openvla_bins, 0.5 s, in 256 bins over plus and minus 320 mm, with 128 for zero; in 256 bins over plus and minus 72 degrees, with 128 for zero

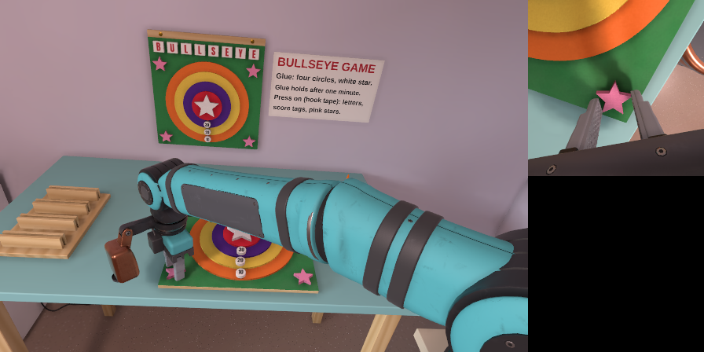R -201 206 721, -7 85 52, 61 45 -66, 37. Camera 600, 8 -85 -52

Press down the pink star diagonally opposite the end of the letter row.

128 127 128 128 128 128 0
